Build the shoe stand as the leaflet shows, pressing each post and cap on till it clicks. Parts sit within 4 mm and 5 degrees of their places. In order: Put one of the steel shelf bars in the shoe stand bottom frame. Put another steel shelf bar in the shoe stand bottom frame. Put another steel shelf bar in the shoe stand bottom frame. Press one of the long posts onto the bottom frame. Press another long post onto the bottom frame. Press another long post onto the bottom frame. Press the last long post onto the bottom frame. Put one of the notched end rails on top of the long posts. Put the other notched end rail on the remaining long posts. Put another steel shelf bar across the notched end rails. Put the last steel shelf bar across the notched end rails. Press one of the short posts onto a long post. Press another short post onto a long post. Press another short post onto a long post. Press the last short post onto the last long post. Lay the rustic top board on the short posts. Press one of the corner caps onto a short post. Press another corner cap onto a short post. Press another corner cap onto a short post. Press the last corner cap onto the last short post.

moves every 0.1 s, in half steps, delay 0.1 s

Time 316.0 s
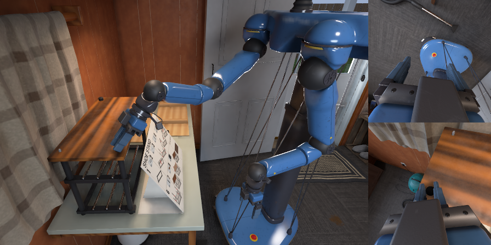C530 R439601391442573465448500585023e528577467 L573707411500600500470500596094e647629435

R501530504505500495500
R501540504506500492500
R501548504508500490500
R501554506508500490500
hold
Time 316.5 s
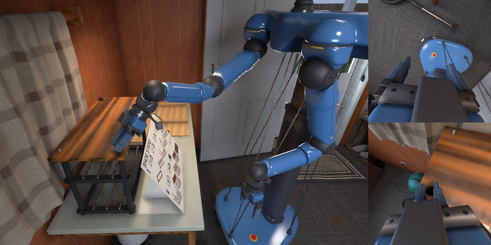C530 R440602391442574465448499585023e527575467 L574706412500600500470500596094e647629435

hold
hold
R499542504506500492500
R499532504505500495500
R499520502503500497500
R498508500502500500500
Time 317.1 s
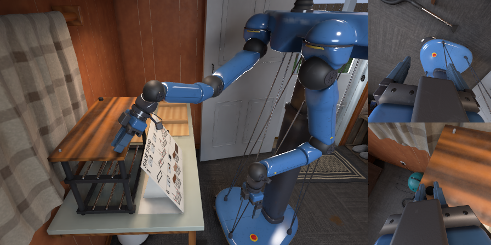C530 R440602391443574465447499585023e527576467 L574707412500600500470500596094e647629435

R498500500500500500500
R498492500499500502500
hold
hold
hold
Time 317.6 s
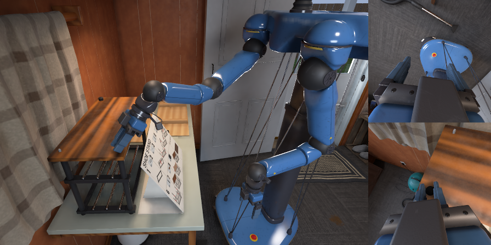C530 R439602391443574465447499585023e528577467 L573707411500600500470500596094e647629435

R500494500499500502517
R500498500
hold
R500496502
R510484508
R523470517
R535462537
R543460558
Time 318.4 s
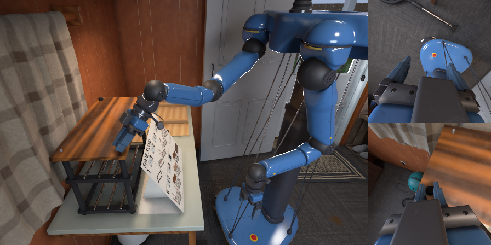C530 R441602392443574465447499585023e529581468 L573707411501600500470500596094e647629435

R547478577
R543510584
R534522582
R533524578
R534522572
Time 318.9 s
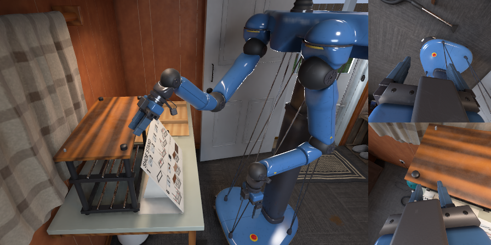C530 R452597412441572464447500585040e534600478 L573706412500600500470500596094e647629435

R533518570
R531518571
R529522571
R525528570
R523530571
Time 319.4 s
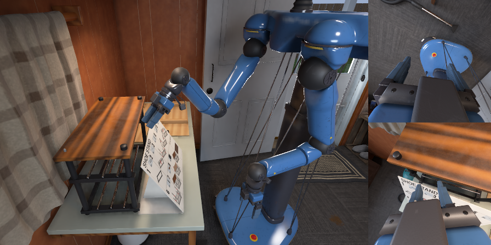C530 R460602431441573464447499585040e540614489 L573707412500600500470500596094e647629435

R523532573
R524532574
R523536579
R521538579
R519540580
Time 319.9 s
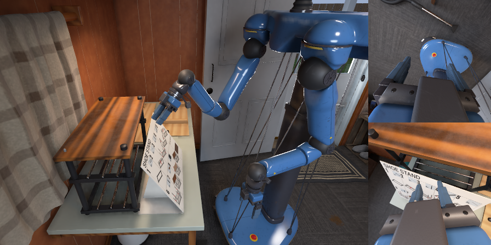C530 R467610452442573464447499585040e548625503 L573707411500600500470500596094e647629435

R518544582
R518548584
R517548587
R515552589
R515554589
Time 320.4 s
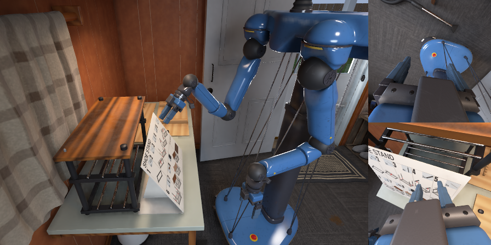C530 R471623476442573464447499585040e561633518 L573707411500600500470500596094e647629435

R513554587
R512554584
R511552582500502500500
R509552580
R506552579500500500500
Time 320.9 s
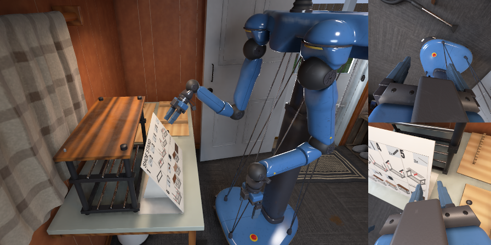C530 R475638500442573464447500585040e576637527 L573707412500600500470500596094e647629435

R506550579
R504548575
R503548571
R502548569
R502546569
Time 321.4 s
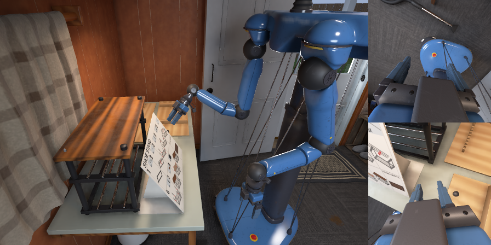C530 R476652521442573464447500585040e583638529 L573707412500600500470500596094e647629435

R500544568
R497544564
R496542561
R495540555
R496530542
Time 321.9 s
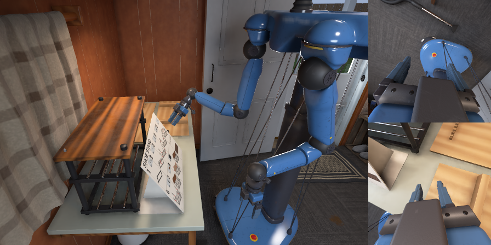C530 R475665540442573464447500585040e582638531 L573707412500600500470500596094e647629435

R497520530
R498510517
R500506508
hold
hold
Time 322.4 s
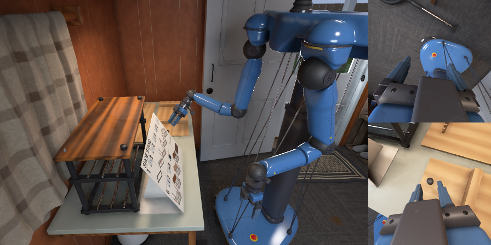C530 R474670547442573464447500585040e580638533 L573707412500600500470500596094e647629435

hold
R500500500500500498500
hold
hold
hold
R494510493
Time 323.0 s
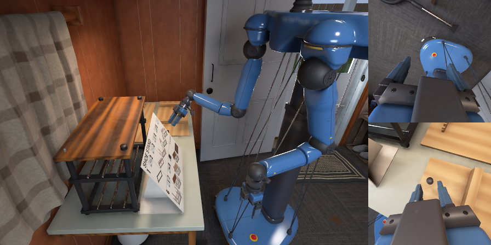C530 R474670547442573464447500585040e579638533 L573707412500600500470500596094e647629435

R485522489
R480528486500500502500
R478528487
R478528487
R481526488
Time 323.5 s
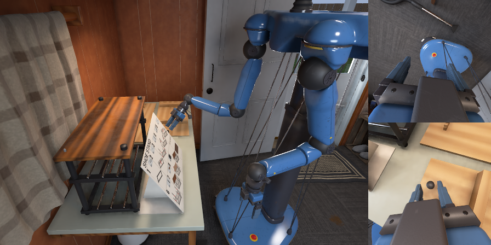C530 R470677544442573464447500585040e578637533 L573707411500600500470500596094e647629435

R483522490
R486516491
R493510496
R498502499
hold
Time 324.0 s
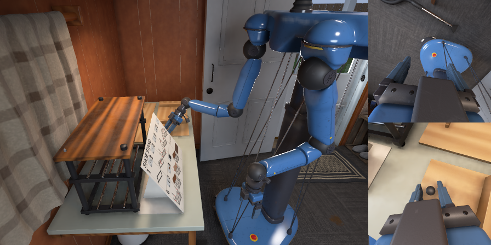C530 R466682542442573464447500585040e575637534 L573707411500600500470500596094e647629435

R500498500500500500460
hold
hold
hold
hold
hold
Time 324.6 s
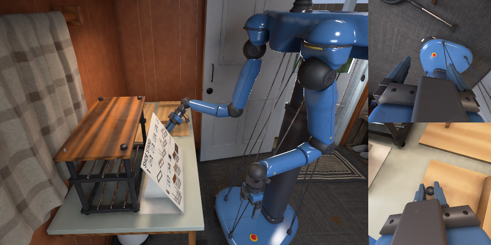C530 R466682542442573464447500585023e575637534 L573707411500600500470500596094e647629435

hold
hold
R500482500
R500462500500502500500
R494450501500504500500
R488444503500508500500
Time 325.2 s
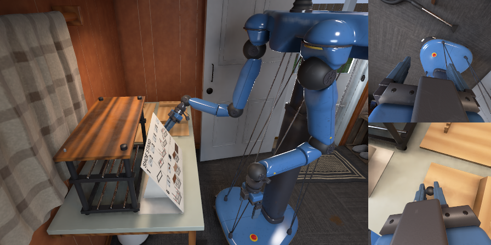C530 R466676542442573465448500586023e575637534 L573707412500600500470500596094e647629435

R479440505500514500500
R473440506500520500500
R471444507500522500500
R470446505500520500500
R471446507500520500500
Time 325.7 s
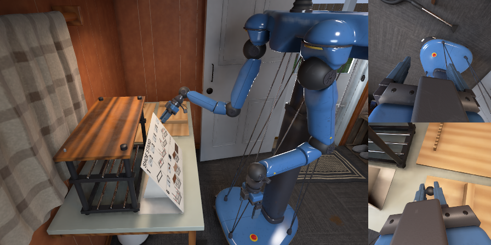C530 R459660543437573475463500593023e571636534 L573707412500600500470500596094e647629435

R471444507500522500500
R469442507500524500500
R467438508500524500500
R467436508500524500500
R465434508500526500500
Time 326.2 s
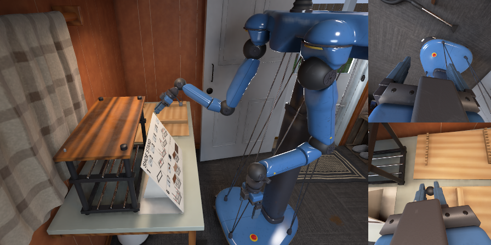C530 R451644545433573489484500599023e562634535 L573707412500600500470500596094e647629435

R465434510500526500500
R467434508500524500500
R469436507500524500500
R469438507500524500500
R471438507500524500500
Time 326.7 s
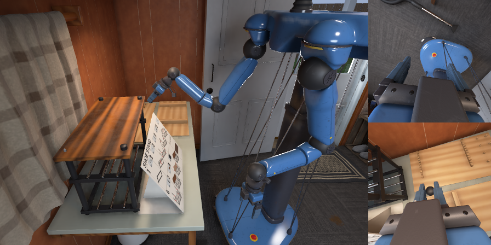C530 R441626547432573506509500600023e548629535 L573707412500600500470500596094e647629435

R471438507500524500500
R469438509500524500500
R471440509502524500500
R471440507502522500500
R471440507500522500500
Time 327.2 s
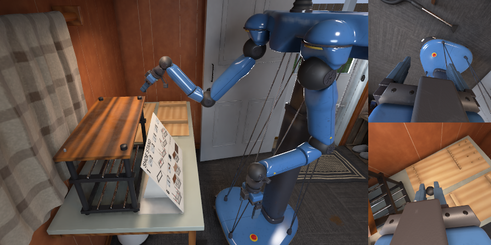C530 R433609550436573522532500595023e532619533 L573707412500600500470500596094e647629435

R473442508500522500500
R475446506500520500500
R481458505500516500500
R488470503500512502500
R494484501
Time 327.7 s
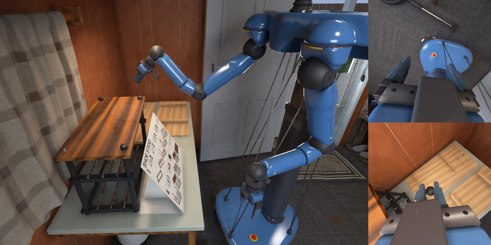C530 R426595551441573533549500587023e519607531 L573707411500600500470500596094e647629435

R498496500500502500500
hold
hold
B500499502
B500496509
B500491519
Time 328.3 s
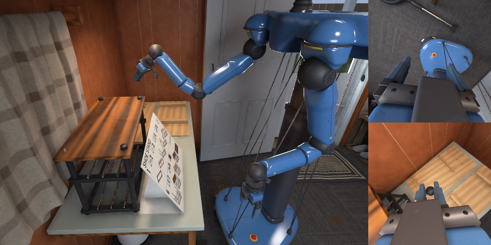C530 R425594551441573534550500587023e518606530 L573707412500600500470500595094e647629435

B499487529
B499482538
B500478546
B500475554
B500473561
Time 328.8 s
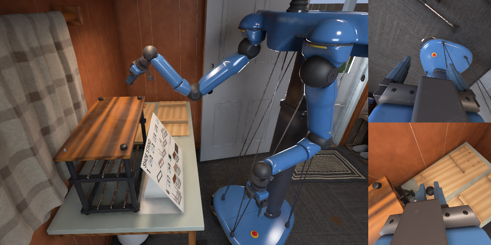C530 R417593535437573527539500592023e511606525 L580707414500600500459500591094e651629447

B500470567
B500468571
B500466575
B501465577
B501464578
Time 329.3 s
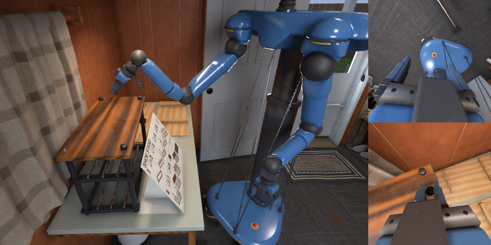C530 R405593496432573509513500599023e498606512 L594707423500600500436500577094e654629473

B501465577
B500466576
B500467573
B500469569
B500472563
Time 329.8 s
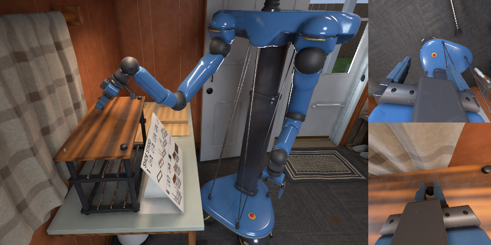C530 R403594451433573489484500599023e488606494 L606707437500600500416500555094e649629502

B500474557
B500477550
B500481542
B499486533
B499490523
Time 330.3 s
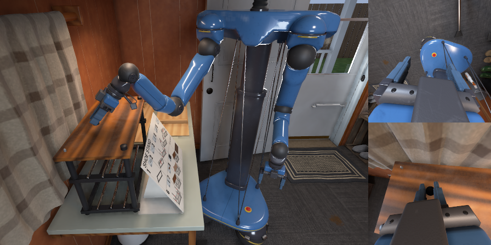C530 R411594420437573475463500593023e485606479 L612707449500600500407500536094e640629522

B500494513
hold
hold
R490498484 B500500500
R479496466
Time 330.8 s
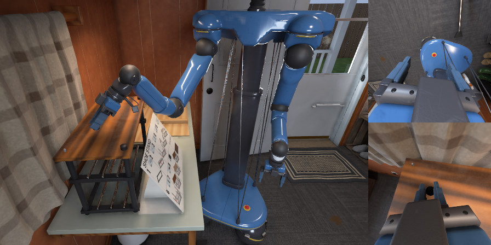C530 R413594413438573472459500591023e485606476 L613707452500600500405500532094e637629525

R465494449
R456492435
R453492430500502500500
R453492432
R454496449
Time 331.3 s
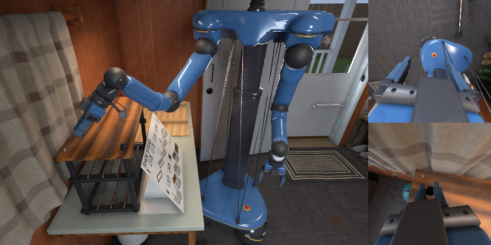C530 R404592398438574473460499592023e480592468 L613707452500600500405500532094e637629525

R454502471
R458506487
R467506495
R476504497
R483504498
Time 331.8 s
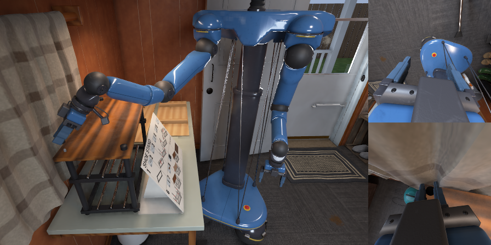C530 R392593390438573473460499592023e474579465 L613707452500600500405500532094e637629526

R490502499
R496500499
hold
hold
hold
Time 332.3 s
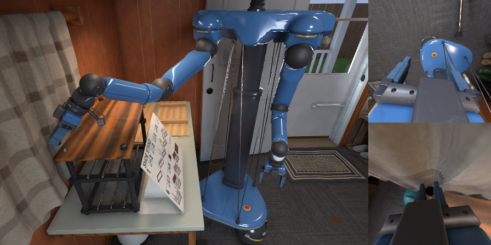C530 R389594389438573473460500592023e473577464 L613707452500600500405500532094e637629526

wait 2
R509502502499500502500
R516506503
R517508502
R514504502
R510504501
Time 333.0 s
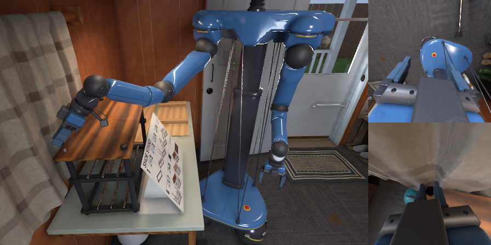C530 R392595390437573472460500592023e475581465 L613707452500600500405500532094e637629525

hold
hold
hold
hold
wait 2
R504508501498500499500
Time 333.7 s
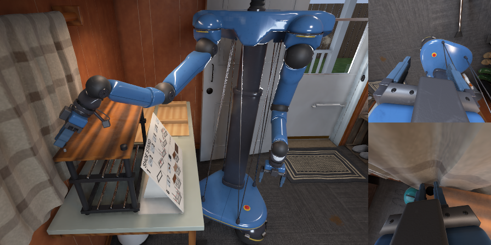C530 R393595390437573473460500592023e475582465 L613707452500600500405500532094e637629526

R504518501
R502520501
R502514501
R502514501
R500514500
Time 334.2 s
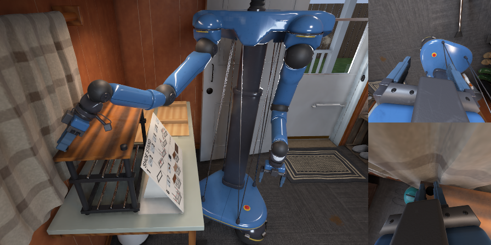C530 R394600390438573472460501592023e476584466 L613707452500600500405500532094e637629526

hold
R502506501
hold
hold
R503508500503500497500
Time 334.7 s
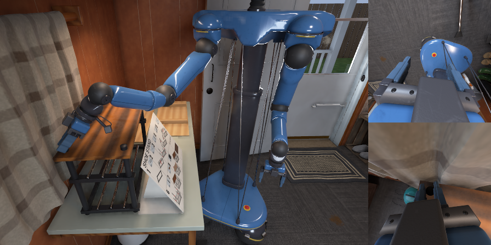C530 R394601390437573472460501592023e476585466 L613707452500600500405500532094e637629525

R502518501504500495500
R502526501505500494500
R500536500507500492500
R500544500
R502550501506500490500
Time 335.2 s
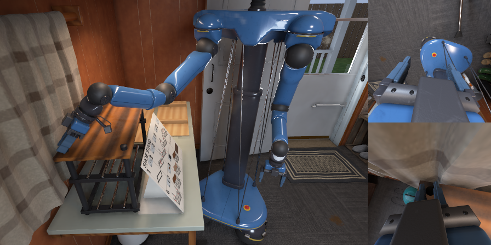C530 R394602390438574473460500592023e476583466 L613707452500600500405500532094e637629525

hold
hold
hold
hold
R500532500504500495500
R500518500501500498500
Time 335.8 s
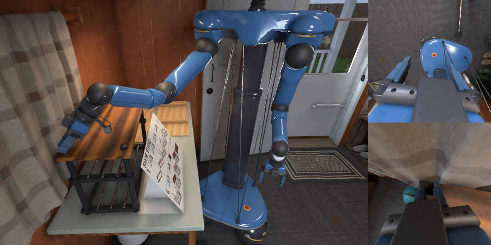C530 R394602390439574473460500592023e475583466 L613707452500600500405500532094e637629525

R502504501500500500500
R502494501497500500500
R503492500
hold
R503490500
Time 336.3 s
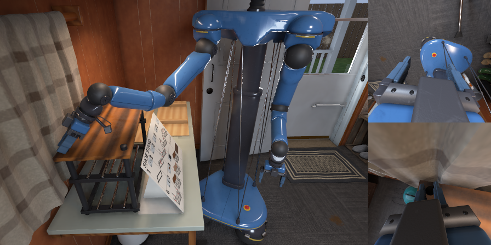C530 R394602390438574473460500591023e476585466 L613707452500600500405500532094e637629526

hold
R502492501499500502517
R502494501
R503498500
hold
R503502503
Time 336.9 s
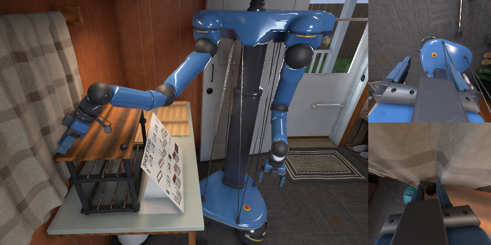C530 R394601390438573472460500591040e476585466 L613707452500600500405500532094e637629526

R513488506
R531474511
R556464512497498500500
R580462509495496503500
R594468505493494505500
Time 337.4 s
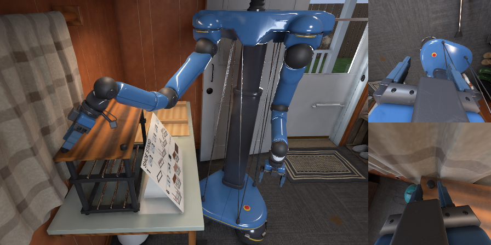C530 R401596392438573471459502591040e479590467 L613707452500600500405500532094e637629525

R601474500492494503540
R602478499493494502540
R602480499493492502540
R602478499492492503540
R602476499492492503540
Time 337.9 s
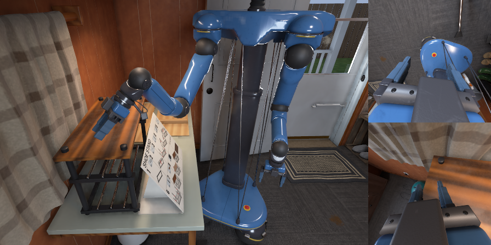C530 R428589392438568461453507588040e493602468 L613707452500600500405500532094e637629525

R602476499492492503540
R603478497493492505530
R603478497493492505500
R603476500493492502500
R599476499493494502500
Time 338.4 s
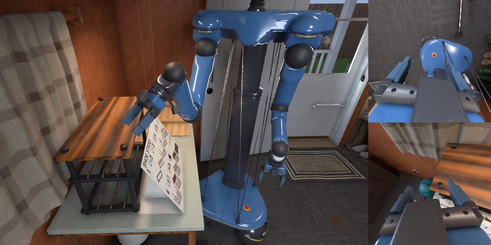C530 R457582392438562451446512583094e507609468 L613707452500600500405500532094e637629525

R592480498492494503500
R567484500
R540490500497496500500
R523496498
R511498499
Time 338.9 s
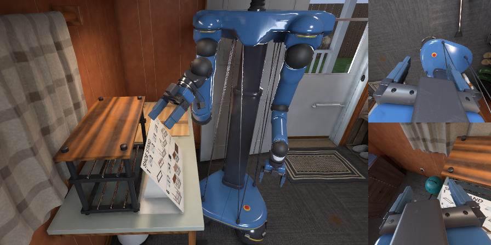C530 R478577393440558445441515579094e518611467 L613707452500600500405500532094e637629525

hold
R500500500499500502500
R500500500
hold
hold
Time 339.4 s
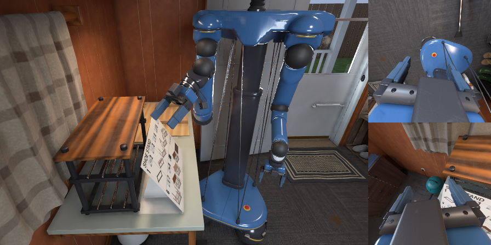C530 R480577392440557444441516579094e519611468 L613707452500600500405500532094e637629526

hold
hold
hold
hold
hold
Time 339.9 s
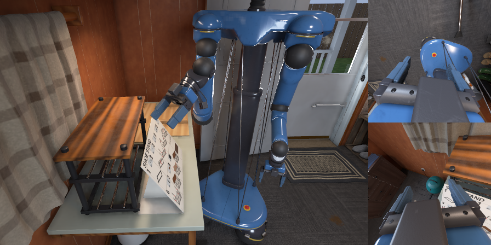C530 R480577392440557444441516579094e519611467 L613707452500600500405500532094e637629526

hold
hold
hold
hold
hold
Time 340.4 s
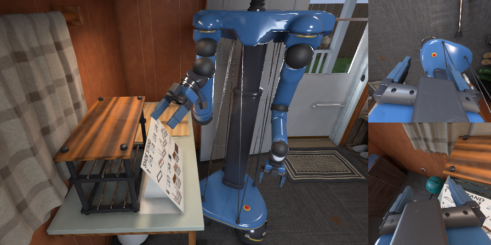C530 R480577392440557444441516579094e519611467 L613707452500600500405500532094e637629526

done
